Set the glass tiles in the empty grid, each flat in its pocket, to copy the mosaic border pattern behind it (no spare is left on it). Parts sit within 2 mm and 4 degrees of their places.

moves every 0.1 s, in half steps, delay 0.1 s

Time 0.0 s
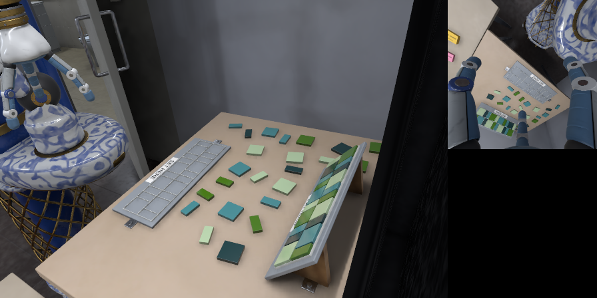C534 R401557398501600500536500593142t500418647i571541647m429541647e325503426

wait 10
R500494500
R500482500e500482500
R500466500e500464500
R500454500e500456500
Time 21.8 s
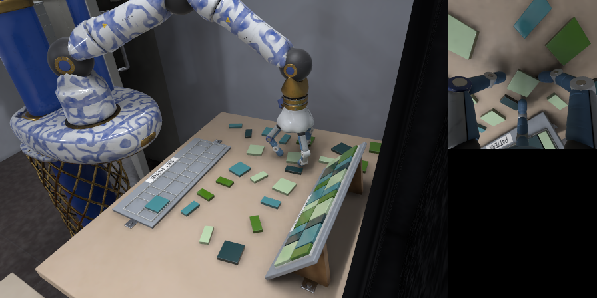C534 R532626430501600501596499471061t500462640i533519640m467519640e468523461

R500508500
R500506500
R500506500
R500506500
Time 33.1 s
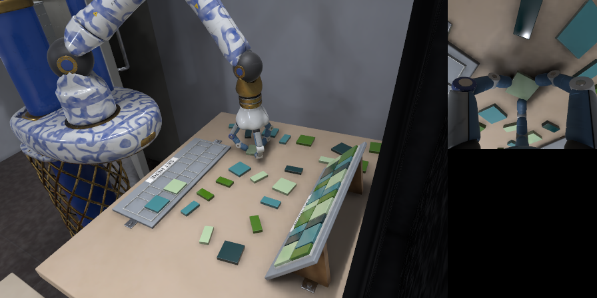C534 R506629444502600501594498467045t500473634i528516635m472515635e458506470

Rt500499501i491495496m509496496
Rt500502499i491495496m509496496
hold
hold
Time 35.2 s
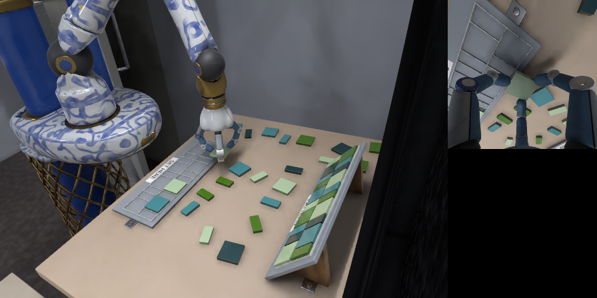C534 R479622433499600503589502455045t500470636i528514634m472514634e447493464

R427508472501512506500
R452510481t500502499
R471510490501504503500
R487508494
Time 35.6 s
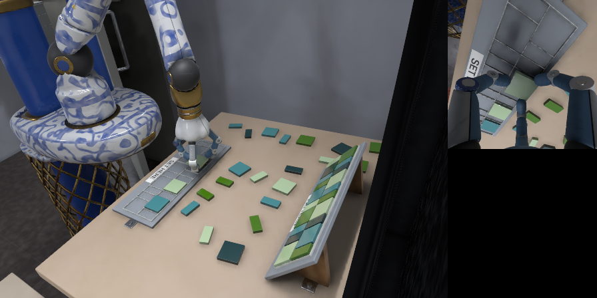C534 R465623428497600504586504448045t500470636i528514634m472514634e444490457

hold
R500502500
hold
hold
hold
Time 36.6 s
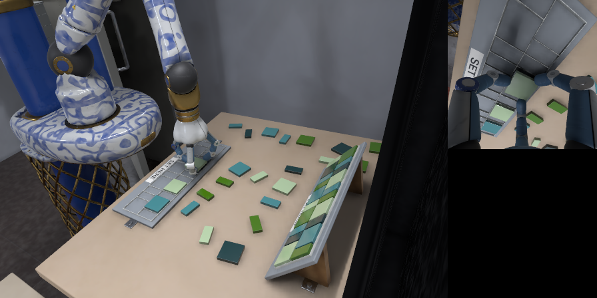C534 R465625427498600501585502448045t500470636i528514634m472514634e444490456

R500508500
hold
R500502500
hold
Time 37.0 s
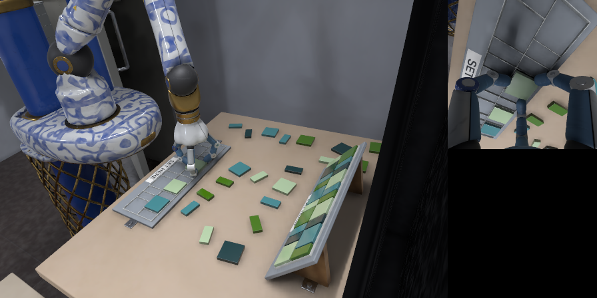C534 R465626427498600501585502448045t500470636i528514634m472514634e445491456

Ri490499496
Rm509499497
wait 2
Ri495499498m505499498
Rt500499500i500499500m500499500
Ri501500501m499500501
Rt500498500i502501503m498501503
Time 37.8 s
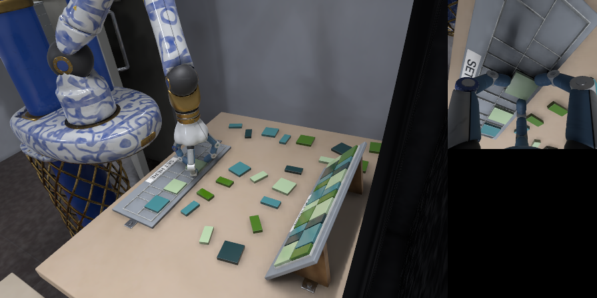C534 R465627427499600501585502448046t500470636i528514634m472514634e445491456

Rt500498500i502502504m498502504
Rt500497500
Rt500498500i503503504m501500500
Rm502499497
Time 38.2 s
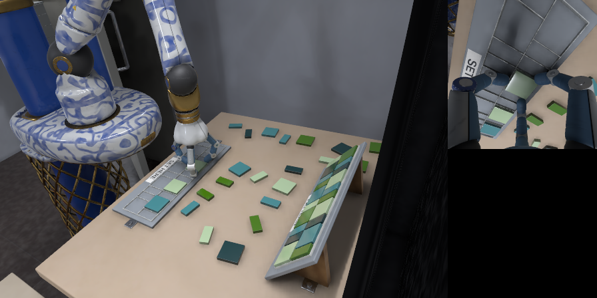C534 R465626427499600501585502448050t500467636i528514636m470516638e445491456

Ri504503504
R498502499i505504504m501499498
R498500499
R500500500i505504504
R500498500i505504503
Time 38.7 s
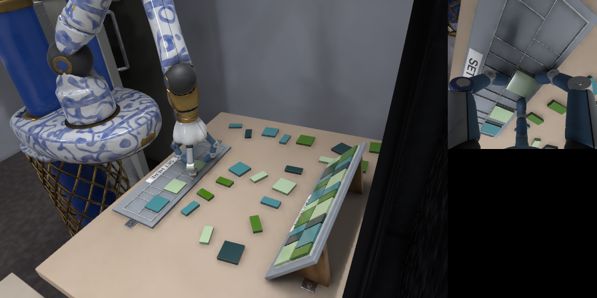C534 R465626427499600501585501448049t500466636i529515638m472514635e444490455

R501496498i505504503
R500496500t500498501i500501499m500501500
R502496501i498500497
Rt500499500i497499496
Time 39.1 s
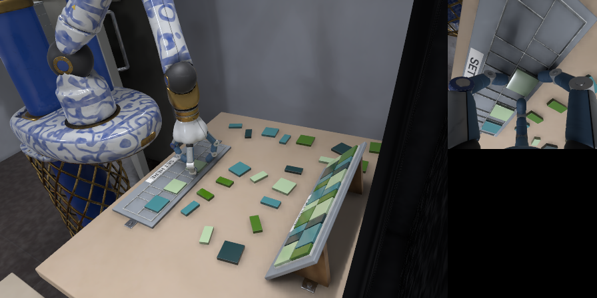C534 R465625427499600501585502448053t500465636i533518640m472514635e444490456

R500500500t500501499i497499496m499501500
Ri498499497m499502500
R503496499500502500500t500498502i502501501m497503503
R509490501500506500500
R525482505500514500500
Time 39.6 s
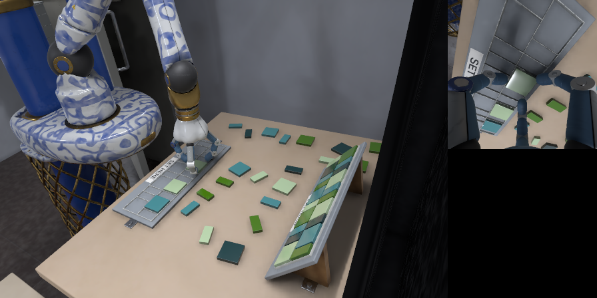C534 R465624427499600501585502447054t500464637i530517636m470517636e444490457

R545480512498526499500i501501501
R570480519498540499500
R591482526498550499500e526530564
R609484532498560499500
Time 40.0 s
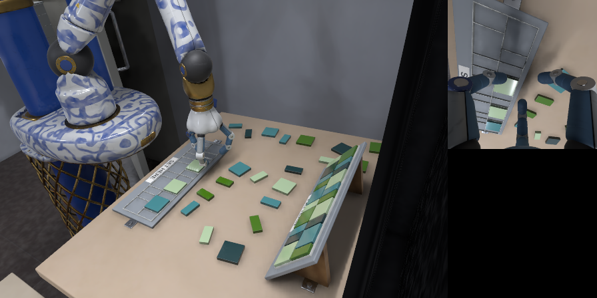C534 R477620430499600501570501429057t500463638i532518638m469518638e445491464

R620488534498566499500
R623494534499568497500
R626498536498570496500
R626500536498570496500
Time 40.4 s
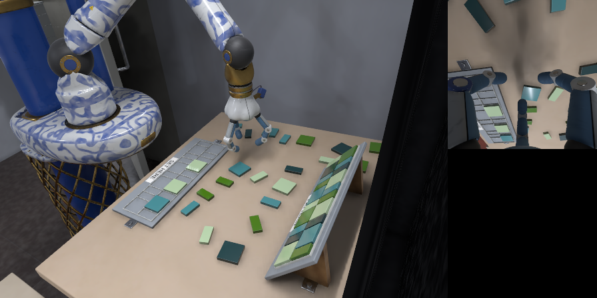C534 R502617438499600501529501404057t500463638i532518638m469518638e453502477

R626504536499570497500
R619508531501566496500
R612512528501562496500
R594516526501554496500
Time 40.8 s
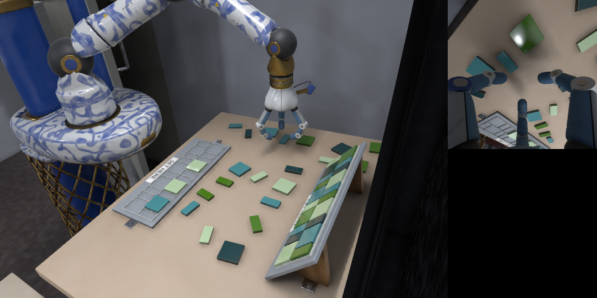C534 R528618446499600500480500402057t500463638i532518638m469518638e463519482

R577520519501544496500
R554518513501530496500
R534518507502518497500
R518514502501510498500
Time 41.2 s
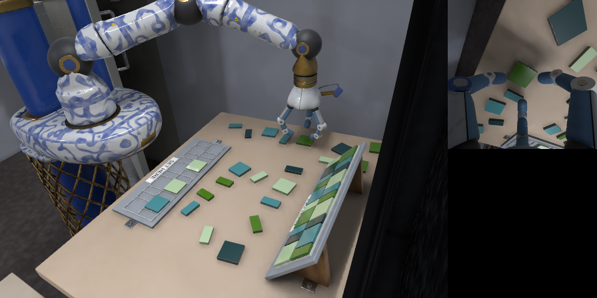C534 R542622450500600500453500412057t500463638i532518638m469518638e469534478

R506508499
R501504498
hold
hold
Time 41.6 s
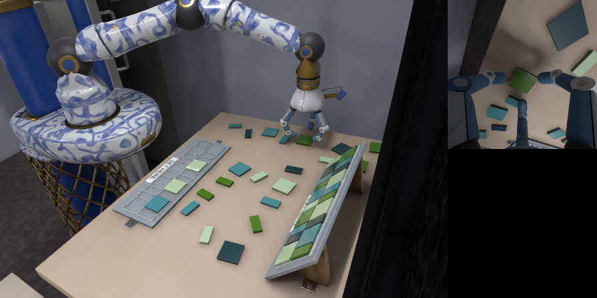C534 R544623450501600501450501413057t500463638i532518638m469518638e470537477

hold
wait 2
R497508501498500499500
R496516502498498499500
R497520501
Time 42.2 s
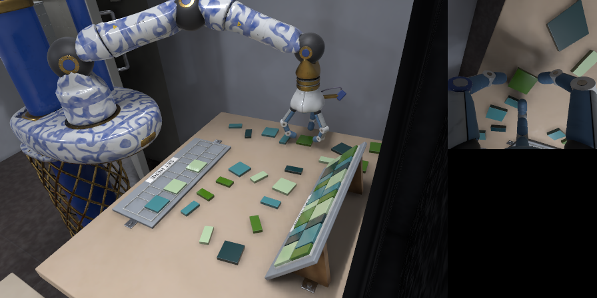C534 R544624450501600500450501413057t500463638i532518638m469518638e470537477

R500518500
R500512500
hold
hold
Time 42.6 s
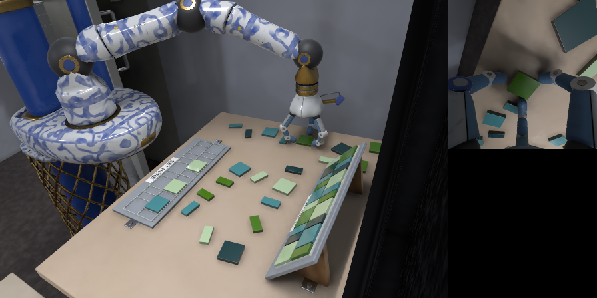C534 R543628450501600500451501413057t500463638i532518638m469518638e470539477

hold
R500502500t500505496i495497495m505497495
R500506500t500512495i490494495m510494495
Rt500512496i490494496m510494496
Rt500507498i501501500m498501500
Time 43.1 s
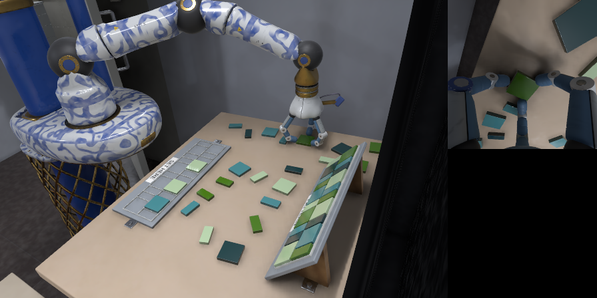C534 R543629450501600500451501413045t500471634i528515634m472515634e471539477

Rt500496502i499501499m501501499
Rt500495502i495499498m504499498
Rm505498498
Rt500500499i494497497m506497497
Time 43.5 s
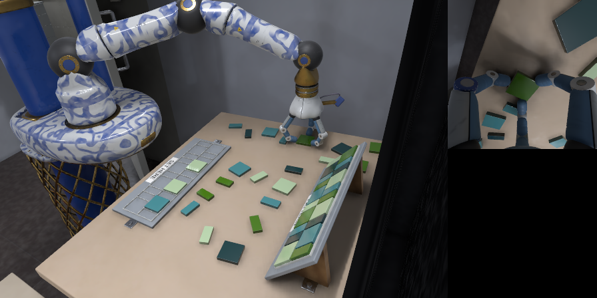C534 R543629450501600500451501413047t500469636i528515634m472515634e471539477

Rt500502498i494497496m506497496
Rt500503498i493497496m507497496
Ri492498496m508498496
Rt500503499m509498496
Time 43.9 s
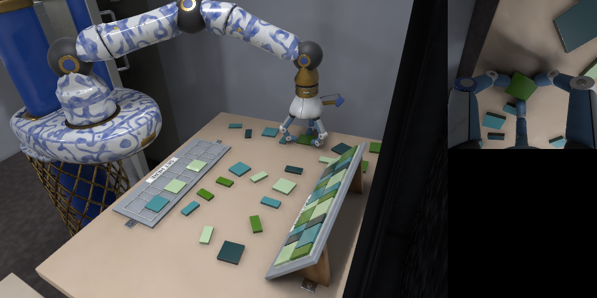C534 R543629450501600500451501413045t500470634i528513633m472513633e471539477

R498496499i491497496m510498496
R493488500500496500500
R483480500500488500500i490497495
R462478498500476500500
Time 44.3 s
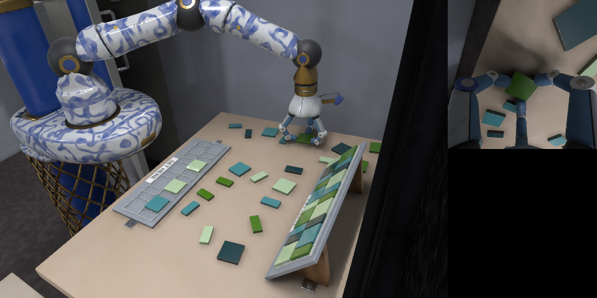C534 R542627450502600500453501412045t500471634i528513633m472513633e470538478

R439476497501460503500
R415476497501444503500
R396480496502432504500
R381486496502424504500
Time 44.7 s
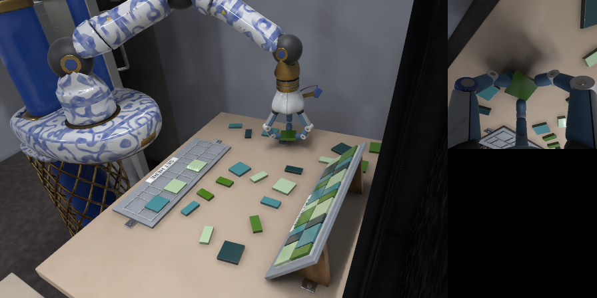C534 R528622450501600501485501401045t500471634i528513633m472513633e465524482

R374490496502418504500e451414498
R372494495502416504500
R374498496504418505500
R386502497504426505500i490498496
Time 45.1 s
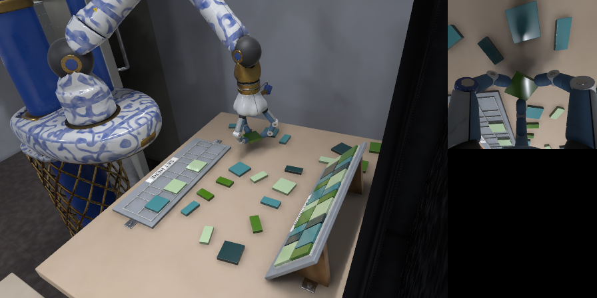C534 R502621449500600502543502410045t500471634i528513633m472513633e454505482

R399504496502434504500
R417506496503446502500
R436508497503458502500
R458508498502472504500
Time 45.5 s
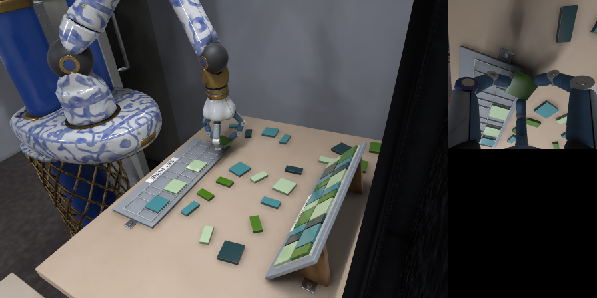C534 R482622448498600503578504438044t500471634i528513633m472513633e446493474

R476508500501484503500i490499496
R490506500
R496504499
hold
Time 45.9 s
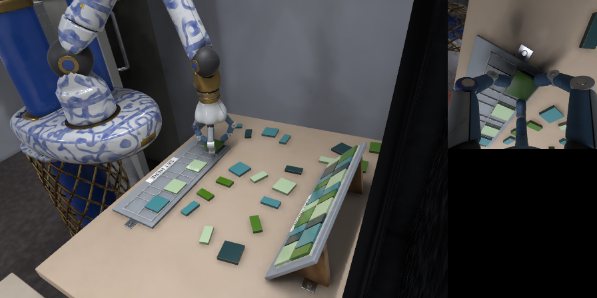C534 R477624448497600503585504447044t500471634i528513633m472513633e445491471

hold
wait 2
R500500500500498500500
Rm511498495
hold
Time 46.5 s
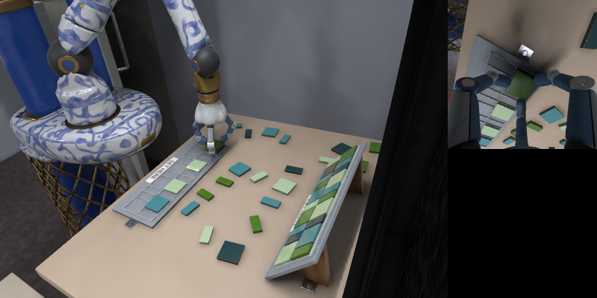C534 R477624448497600503585505447044t500471634i528513633m472513633e445492471

Ri489500496
hold
R500502500499500494500
R500504500498498492500
R500508500
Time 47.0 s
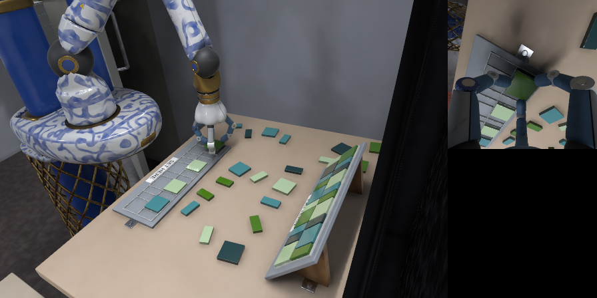C534 R477624448498600503585503447045t500471634i527514633m472514633e445491470

R500510500499498497500
hold
R500504500
Rm511498495
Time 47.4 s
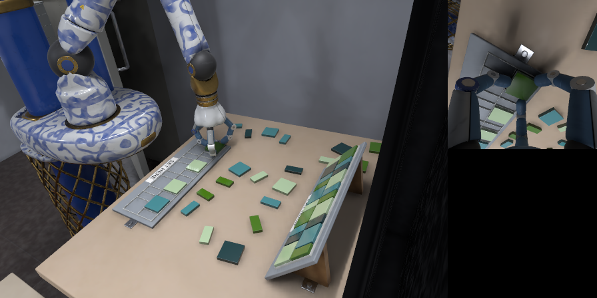C534 R477626448501600502586500449045t500471634i527514633m472514633e445492469

hold
hold
Rt500501498i493499497m508499497
Rt500501500i498500500m502500500
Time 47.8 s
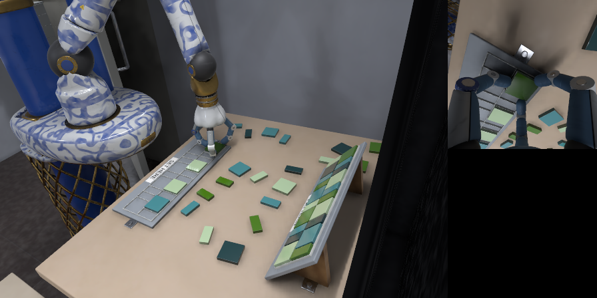C534 R477626448501600503586500449045t500471634i527514633m472514633e446492468

Rt500499500i501500500m499500500
Rt500498501i502501500m498501501
Rt500497500i502501501m498501502
Rt500495501i502502502m498502503
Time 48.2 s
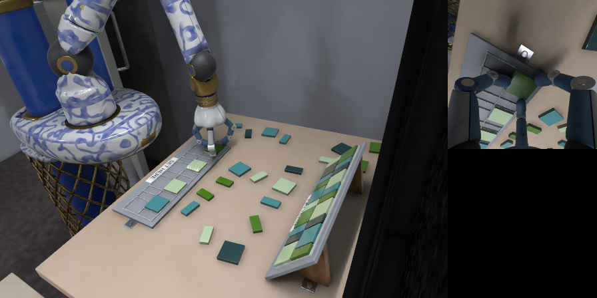C534 R477626448501600503586500449047t500470634i528514633m471514633e445492468

Rm500502501
Ri500501501
Ri499501500
R500498500
R500496500t500501500m501500500
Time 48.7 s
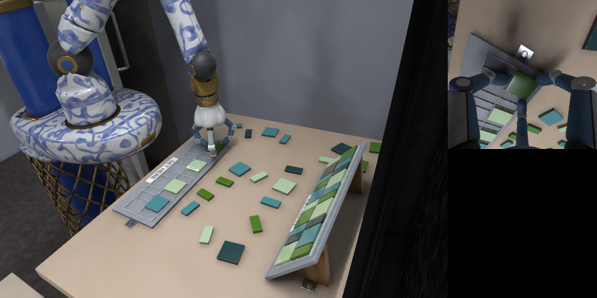C534 R477626448501600503586500449052t500466635i529516635m470516635e445492468

R500496500
R500494500
R500492500
R499492502
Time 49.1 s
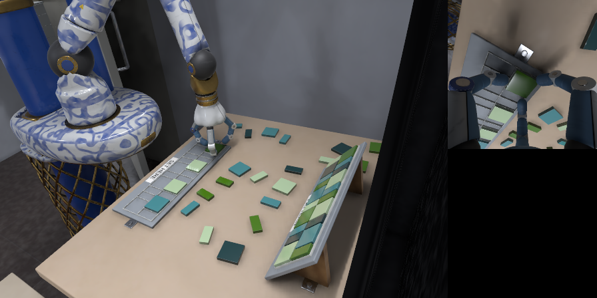C534 R477625448501600503586500449051t500467635i529517635m471516635e445491469

hold
hold
R503490495t500499500i501501501m499501501
R507482490498502499500t500497503i503501503m497502503
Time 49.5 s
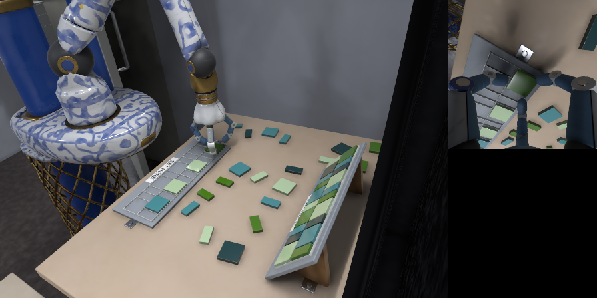C534 R477624448501600503586500449051t500467635i529517635m471516635e444491469

R519476476e497496505
R534476461500504500500e506504499
R549478439500508500500e517514485
R556482422500510500500e529524476
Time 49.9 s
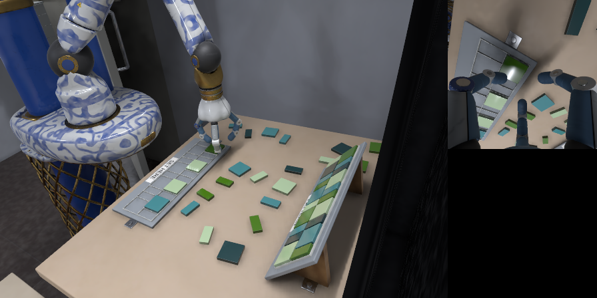C534 R482619441501600502584500446057t500464638i532518637m468518638e443490469

R567490410500510500500
R575498406497510501500
R581506408498510499500
R583510414498508499500
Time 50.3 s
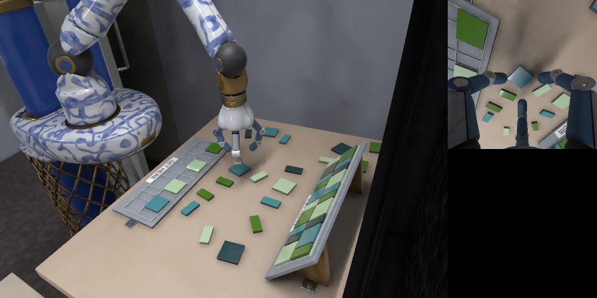C534 R497617422501600501580500440057t500464638i532518637m468518638e452497463

R581514422498506499500
R575516433498504499500
R562516448499504497500
R549516461
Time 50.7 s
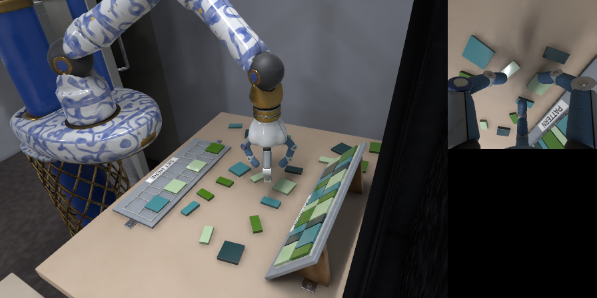C534 R513620406500600501577501437057t500464638i532518637m468518638e462512452

R533516474
R519514484
R509510494
hold
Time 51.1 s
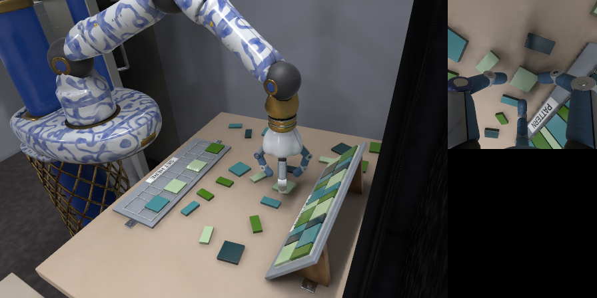C534 R520623401501600501577500436057t500464638i532518637m468518638e465520447

hold
R500500500
hold
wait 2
R500508500e505510506
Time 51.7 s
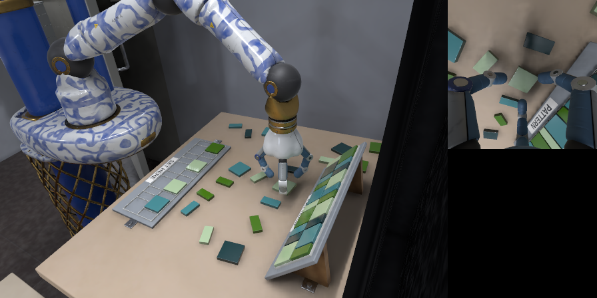C534 R520623401501600501577500436057t500464638i532518637m468518638e465521447

R500518500500502500500e507514505
R502522501
R500520500
hold
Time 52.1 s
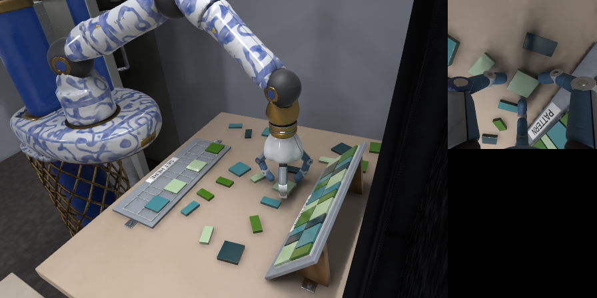C534 R520627401501600501576500436057t500464638i532518637m468518638e467523447

R500504500
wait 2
R500502500t500502498i497499497m503499497
R500506500t500509495i492496495m508496495
Rt500512495i489494495m510494495
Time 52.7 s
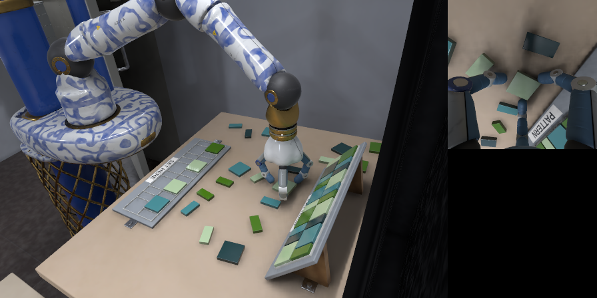C534 R520628401501600501576500436056t500464637i531518637m469518637e467524447

Rt500509497i497498499m503498499
Rt500500501i500501500m500501500
Rt500495502i496499498m504499498
Rt500498501i492496496m508496496
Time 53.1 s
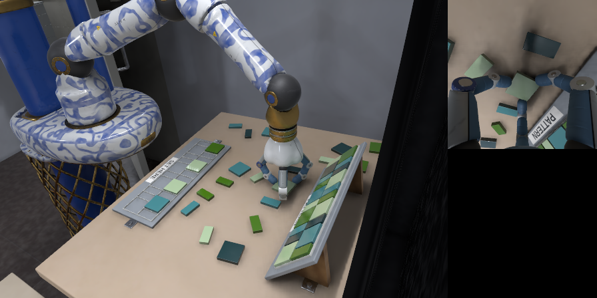C534 R520629401501600501576500436046t500472635i528516635m472516635e467524447

Rt500502500i491495496m509495496
Rt500503499
hold
Ri491498497
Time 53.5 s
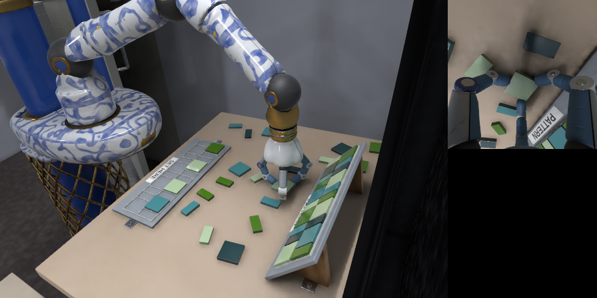C534 R520629401501600501576500436046t500470636i528514633m472514634e467524447

hold
R498498499
R491490499m509498497
R481482499
